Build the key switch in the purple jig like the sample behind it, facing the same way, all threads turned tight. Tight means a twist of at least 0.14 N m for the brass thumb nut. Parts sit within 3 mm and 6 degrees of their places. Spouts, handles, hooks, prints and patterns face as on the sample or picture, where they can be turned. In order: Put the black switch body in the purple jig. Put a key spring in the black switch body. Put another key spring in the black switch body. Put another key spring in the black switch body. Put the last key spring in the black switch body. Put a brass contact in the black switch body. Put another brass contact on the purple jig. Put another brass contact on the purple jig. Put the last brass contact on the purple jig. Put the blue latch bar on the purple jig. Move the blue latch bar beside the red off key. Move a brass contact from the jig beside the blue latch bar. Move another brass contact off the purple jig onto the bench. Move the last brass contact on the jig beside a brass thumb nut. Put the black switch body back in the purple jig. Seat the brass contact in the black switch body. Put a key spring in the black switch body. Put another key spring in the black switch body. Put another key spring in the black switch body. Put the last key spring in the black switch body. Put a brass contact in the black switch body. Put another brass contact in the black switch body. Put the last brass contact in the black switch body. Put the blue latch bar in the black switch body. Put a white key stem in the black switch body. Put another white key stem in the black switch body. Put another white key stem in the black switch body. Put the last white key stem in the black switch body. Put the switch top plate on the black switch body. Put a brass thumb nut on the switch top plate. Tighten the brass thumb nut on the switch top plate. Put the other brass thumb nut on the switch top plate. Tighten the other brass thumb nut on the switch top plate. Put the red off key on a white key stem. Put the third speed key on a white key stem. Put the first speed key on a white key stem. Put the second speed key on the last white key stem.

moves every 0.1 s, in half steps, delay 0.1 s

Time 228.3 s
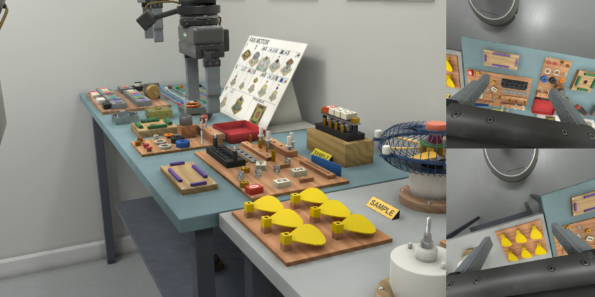C516 R492544473500600500470500595110e472439419 L461524570500600500470500596110e398444574

hold
B500500502
B500500509
B500500519
B500500528
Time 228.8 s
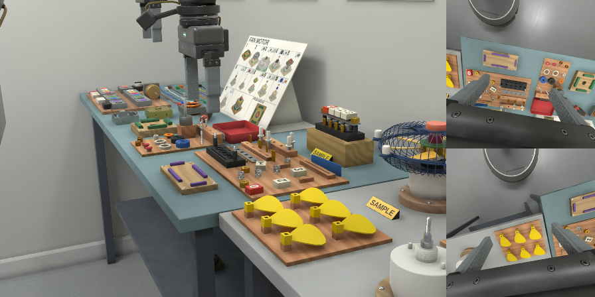C516 R491544474500600500469500595110e472439420 L459524571500600500469500595110e397444574

L496500502 B500500536
R498500503 L496500502 B500500544
B500500552
L497500501 B500500559
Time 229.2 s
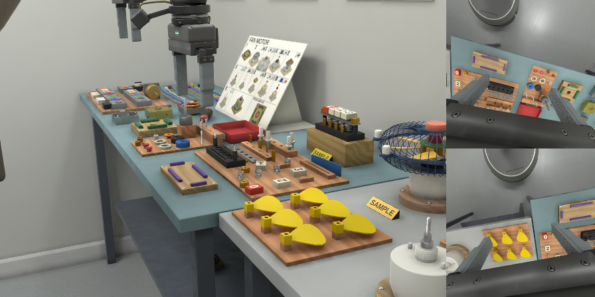C516 R486544487500600500458500591110e474439429 L443524580500600500458500591110e383444575

B500500565
R497498501 B500500571
B500500575
B500500578
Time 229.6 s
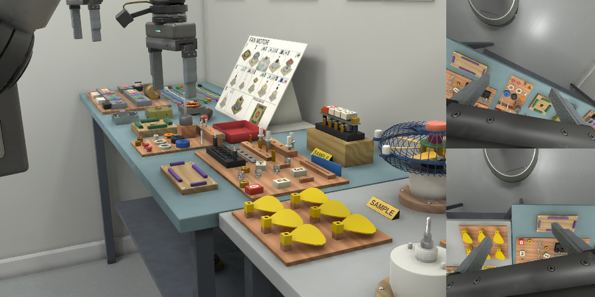C516 R475544507500600500440500580110e474439447 L414525589500600500441500580110e357444573

L498498499 B500500580
B500500581
B500500582
B500500581
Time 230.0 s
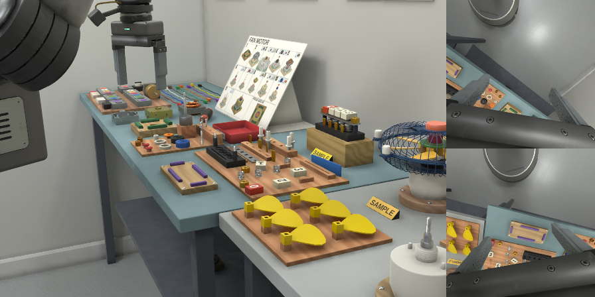C516 R456544528500600500423500564110e470439469 L377524592500600500423500564110e326444563

B500500580
B500500577
B500500572
B500500568
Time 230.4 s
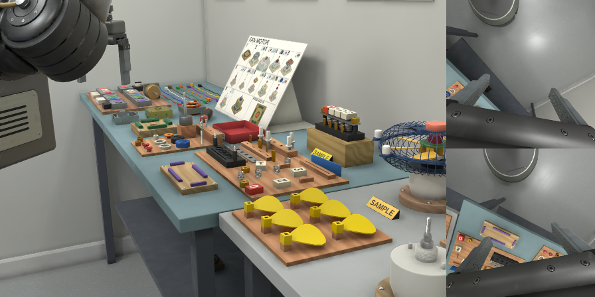C516 R433544543500600500410500544110e460439489 L341524587500600500410500544110e298444546

B500500563
L503500499 B500500556
B500500548
B500500541
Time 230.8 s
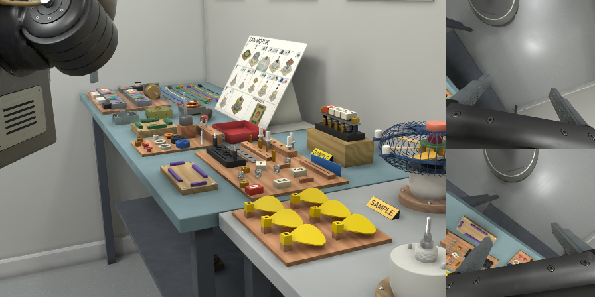C516 R413544550500600500404500527110e450439503 L315525577500600500404500527110e279444528

R503500499 B500500533
L504498500 B500500524
R503500499 B500500515
R504500500 L504500500
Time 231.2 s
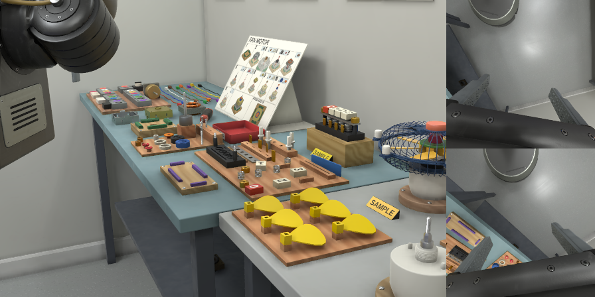C516 R403544552500600500402500518110e443439510 L303524570500600500402500518110e271444517

B505500501
B515500499
B526500499
B536500500
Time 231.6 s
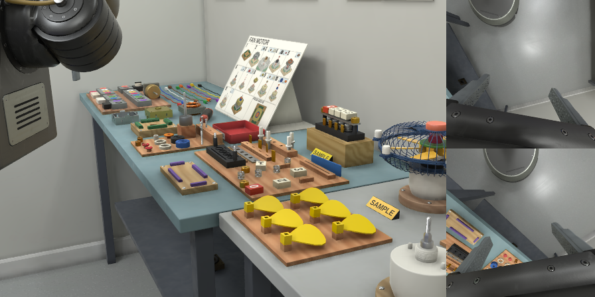C516 R404544556500600501401500517110e443439513 L303524573500600501402500517110e271444519

B545500500
L500502507 B553500500
B558500500
B562500501
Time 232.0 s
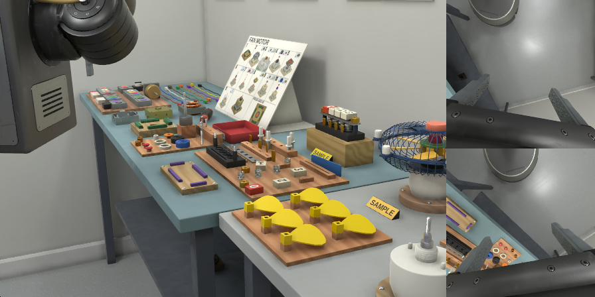C516 R407544577500600500401500517110e446439532 L307524594500600500402500517110e274444537

B566500501
B568500500
B567500500
B565500500
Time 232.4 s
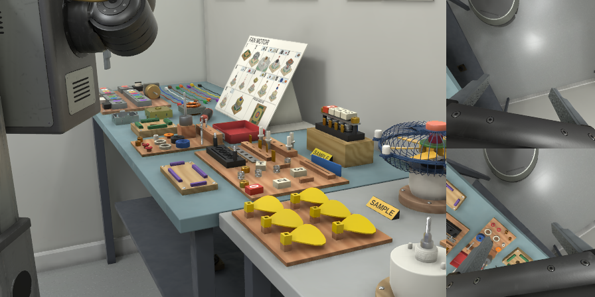C516 R412544605500600500401500517110e451439560 L312524622500600500401500517110e279444565

B561500501
B555500501
L500498496 B547500500
B538500500
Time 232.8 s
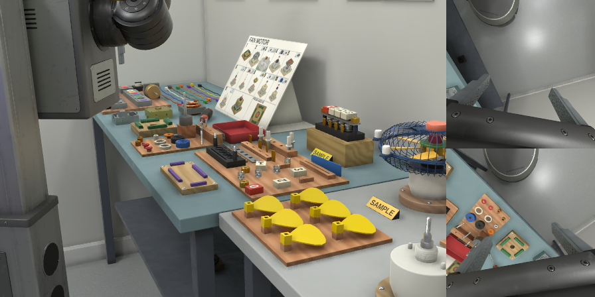C516 R417545631500600500401500517110e455439586 L316525648500600500401500517110e283444591

B529500500
B519500500
hold
B501500496
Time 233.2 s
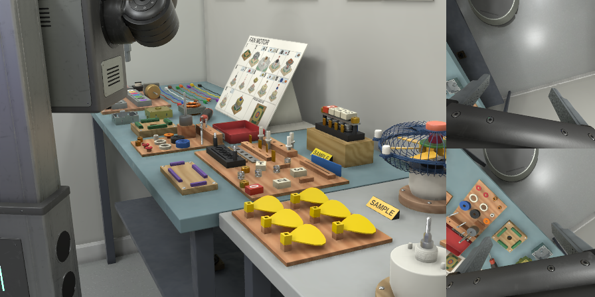C516 R418545642500600500401500517110e457439599 L318525659500600500401500517110e286444604

B499500489
R500498496 B500500479
R503502502 B500500469
L506502506 B500500461
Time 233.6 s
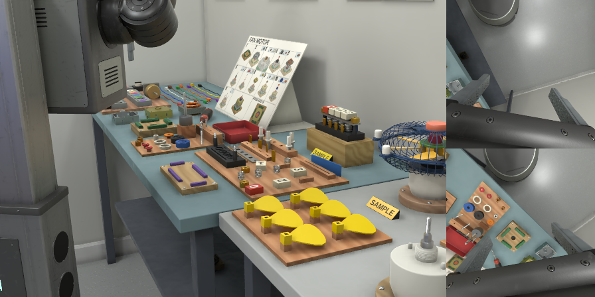C516 R423544639500600500402500521110e459439597 L323524661500600500402500521110e288444607

R506502501 L505500503 B500500454
B500500446
L502498497 B500500439
B500500434
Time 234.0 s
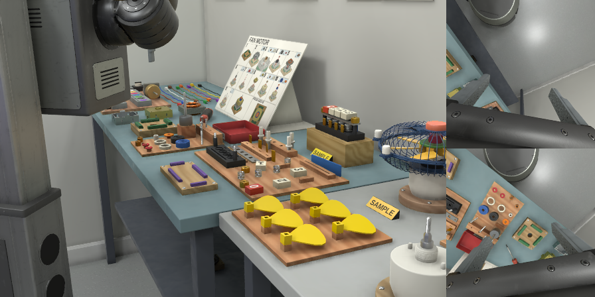C516 R439544635500600500406500535110e468439588 L344524671500600500406500535110e300444622

B500500428
L503500502 B500500424
B500500421
R502498497 B500500420
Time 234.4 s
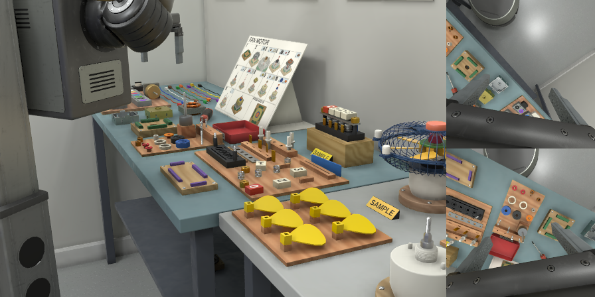C516 R462544623500600500416500555110e480439571 L377525679500600500416500555110e322444641

B500500418
B500500418
B500500419
B500500421
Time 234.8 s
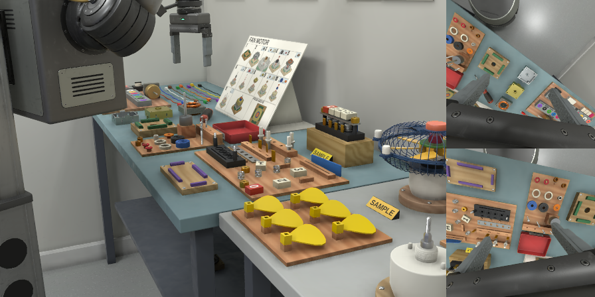C516 R483544604500600500432500574110e488439550 L414525680500600500432500574110e352444655

B500500424
B500500428
B500500432
B500500439
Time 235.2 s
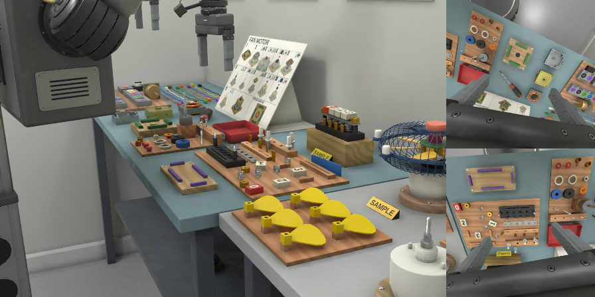C516 R498544583500600500451500587110e490439529 L448525672500600500451500587110e382444662

R499500502 B500500446
L497500501 B500500452
B500500460
L497500501 B500500468
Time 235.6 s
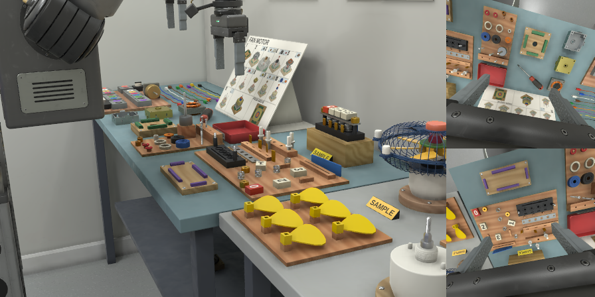C516 R505544567500600500465500594110e489439513 L470525662500600500465500594110e405444663

R497500501 L497498501 B500500477
B500500486
R498500503 L496500502
hold
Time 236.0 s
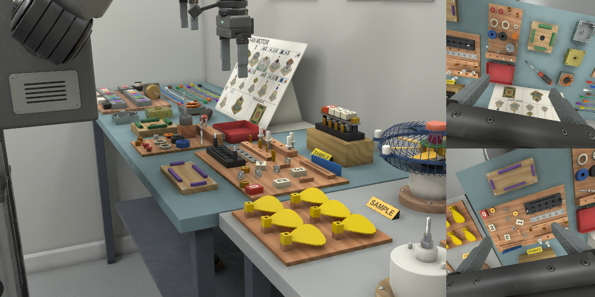C516 R507544560500600500471500596110e487439506 L478524657500600500471500596110e415444662

hold
hold
hold
hold
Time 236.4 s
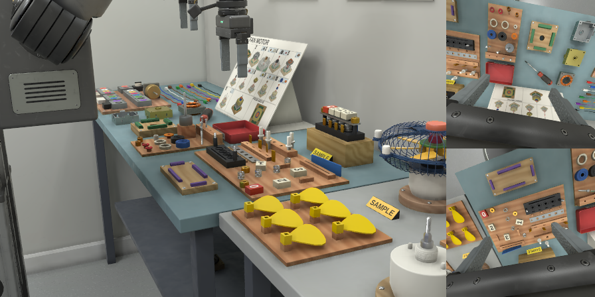C516 R507544561500600500471500596110e487439507 L477525658500600500471500596110e415444662

hold
L498498503
L495496509499500497500
L490494513
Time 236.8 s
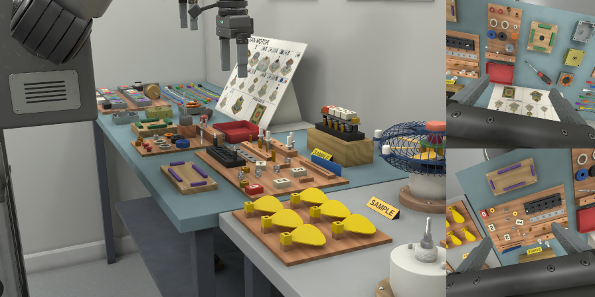C516 R507544560500600500471500596110e487439507 L477524658500600500471500596110e414444662

L486492515499502495500
L483492520498504492500
L480490525496504491500e455504512
L475490529496504491500e451504512
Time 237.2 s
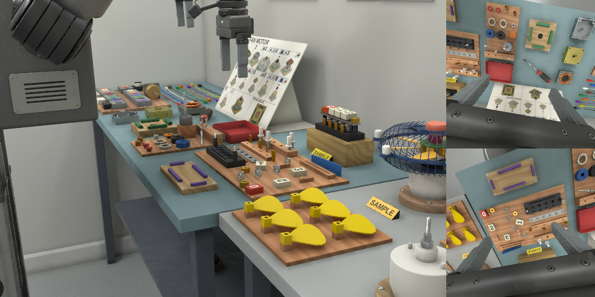C516 R507544560500600500471500596110e487439507 L474523662505600499473503596110e409445665

L474490531497504489500e444510515
L470492531497506486500e438518521
L469494532495508485500e434524520
L467498531494510482500e431528521
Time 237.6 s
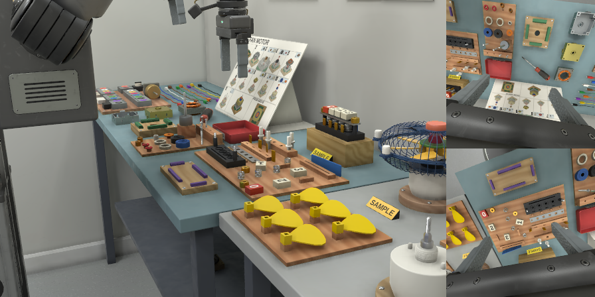C516 R507544560500600500471500596110e487439507 L469521668513599495477508597110e398447668

L466502529494510482500e427536523
L468506525494512480500e428546526
L471512520494514480500e431554526
L476518516493518477500e435562526
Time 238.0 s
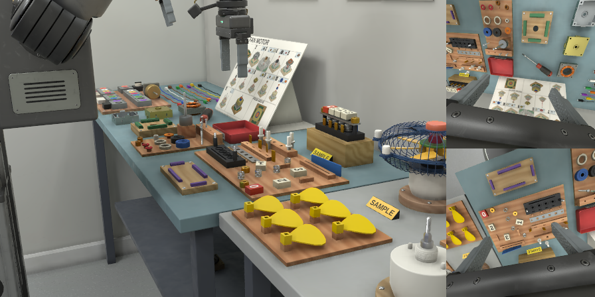C516 R507544560500600500471500596110e487439507 L462522674526596489486515598110e383454673

L483522508493522477500e439568526
L490526501492524474500e446578528
L498528492493528473500e453586527
L509530482494530471500e467592527
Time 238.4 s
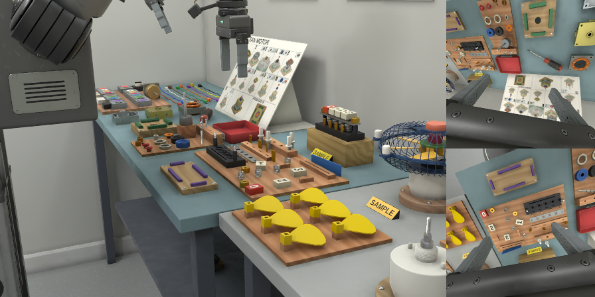C516 R507544560500600500471500596110e487439507 L459526675539590479504521598110e371468678

L519532472495534469500
L529532464494534471500
L535534458494534471500e510598525
L542540451492534474500e527598526
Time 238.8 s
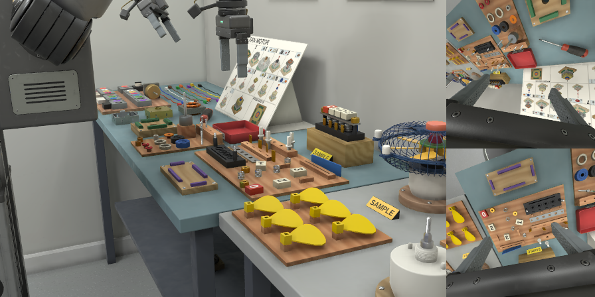C516 R507544560500600500471500596110e487440507 L463533670551579465531521593110e366487684

L547542442493534477500e540588522
L550542437495534481500e551576520
Re500500500 L554538427498536480500e564568518
L554530418499538483500e575558515
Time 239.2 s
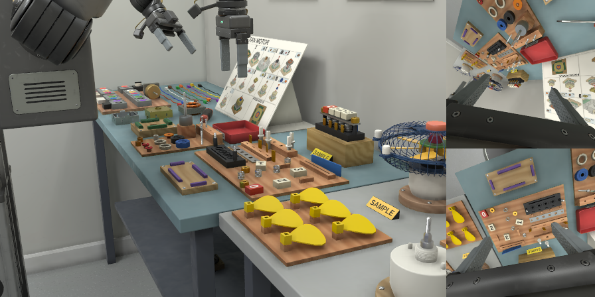C516 R507544561500600500471500596110e487439507 L473541658552569450555518581110e373505688

L556522412502540485500e585542510
L552518410505538489500e592526507
L549512408507538488500e596514504
L544508409511540490500e597498498
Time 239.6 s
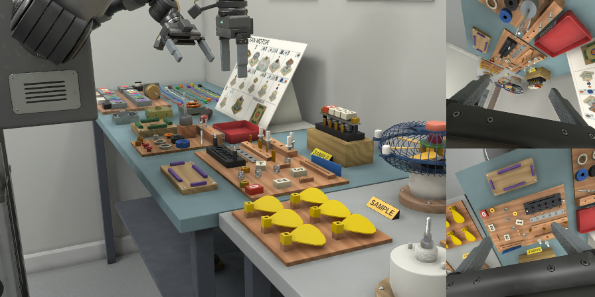C516 R507544560500600500471500596110e487439507 L484546640543565438577510563110e390515691

L538506411513540489500e598484497
L534502418518540490500e600474490
L528500423522540490500e595456483
L522502434527538491500e589446481
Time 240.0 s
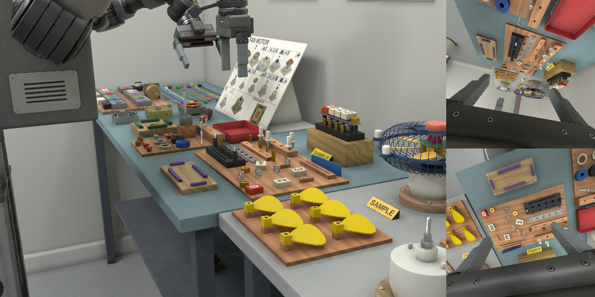C516 R507544560500600500471500596110e487439507 L491547623530569434592498540110e410512690

L515500444529536492500e580436476
L510498457529532494500e571428473
L505500473529526499500e557420472
L496500491530516504500e544418470
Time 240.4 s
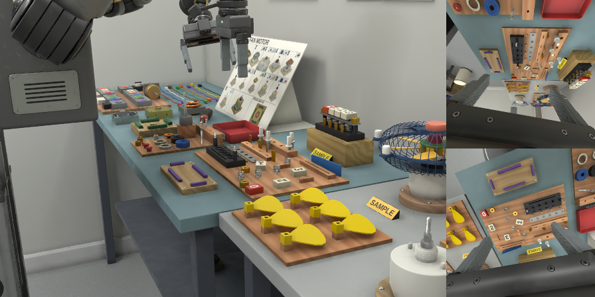C516 R507544560500600500471500596110e487439507 L494547613519580443598488515110e427500685

L489498507529506510500e530418469
L483496520528498515500e520422470
L482494529528494515500e513424471
L481490535527490514500e506428471
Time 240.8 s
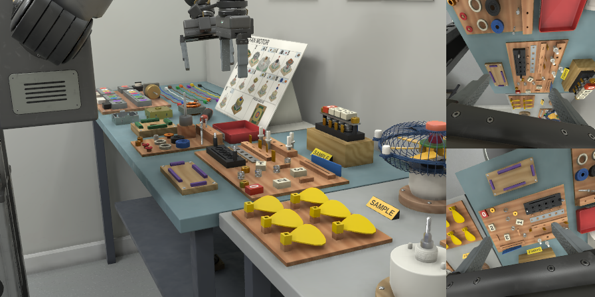C516 R507545560500600500471500596110e487439507 L492547614510591460599493510110e433484679

L481488540525488513500e499428471
L479486541523486512500e494432471
L481484542524486510500e492436471
L481482542523486509500e489442472
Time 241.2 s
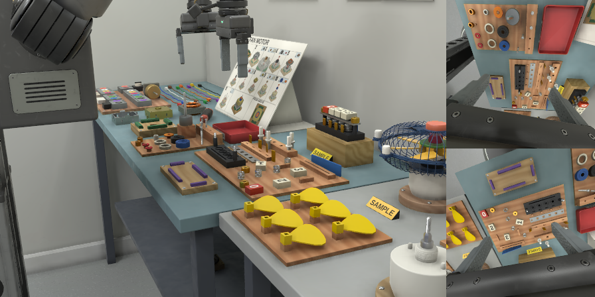C516 R507544560500600500471500596110e487439507 L488544622505597477598499518110e433470674

L482480541521486508500e488446474
L483480539517486506500e486452477
L485480536516486505500e487458478
L486482531514488504500e486464480
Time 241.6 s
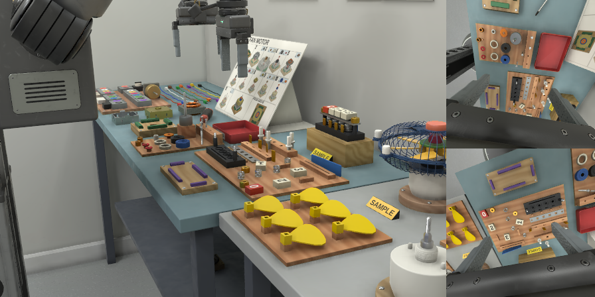C516 R507544560500600500471500596110e487439507 L485541631502599490596501527110e431459669

L488484528512490503500e490470482
L489486522511492502500e489476487
L492490516508492502500e493482489
L494492510
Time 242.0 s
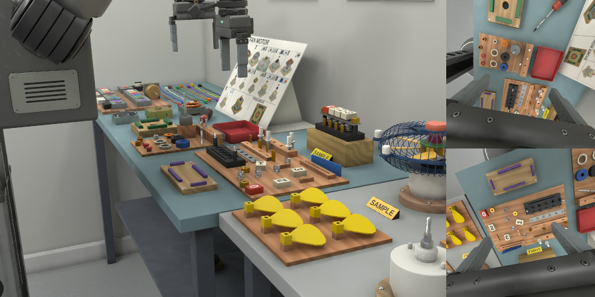C516 R507544560500600500471500596110e487439507 L482537636501600498594500534110e428453665

L496496507503498499500
hold
hold
hold
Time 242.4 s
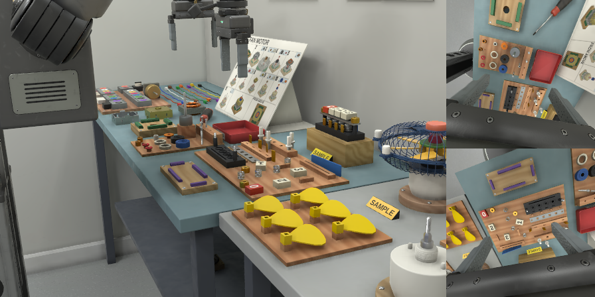C516 R507544560500600500471500596110e487439507 L482537637501600500593500535110e427452665

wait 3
L501498498
hold
hold
R499500497500502500500 L501500498
R504502486500512500500 L502494492
R509502470500526500500 L506488478
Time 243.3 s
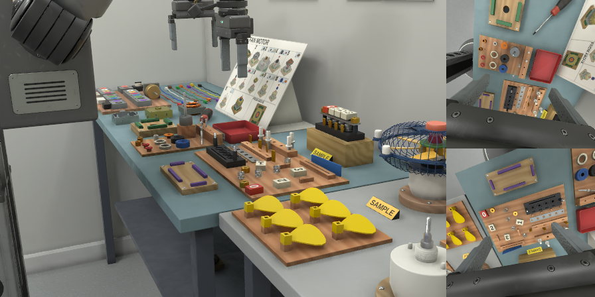C516 R507544560500600500472500596110e487439507 L482537637500600500594500535110e427452664

R517504442500550500500e536504445 L517484449
R522506417500570500500e559516414 L528488419501500503460
R530510401500584500500e572528394 L537498396501500503460
R534510394500588500500e559528391 L540514388501500503460
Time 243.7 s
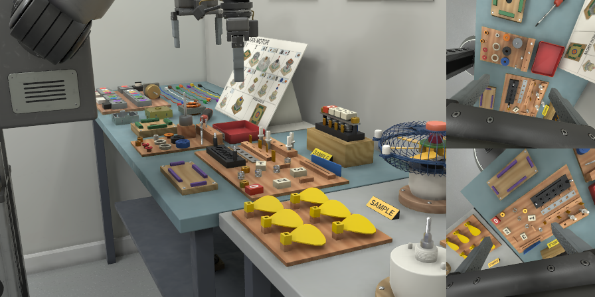C516 R510545548500600500509500600110e494440497 L485534626500600500594500535109e432449659

R532510393500590500500e551532390 L535544400500500500460
R529508396500588500500 L528570416500500500472
R527508397500578500500e529530391 L522592429
R529510396497564501500e522532394 L523602432
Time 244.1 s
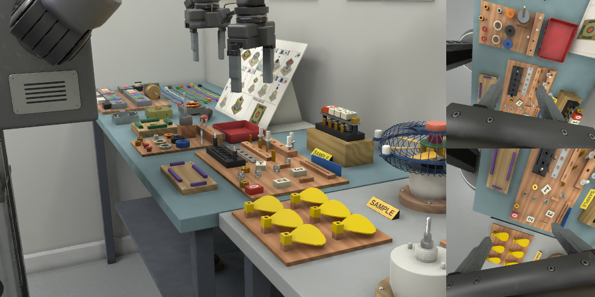C516 R517547527500600501565499576110e504447474 L492544606499600501593501535060e449450648

R532510390497540501500e517540391 L523606435498500499500
R535510385500520500500e508540388 L523606435
R533510384e502546386 L520604440
R530510385e492546390 L517600445
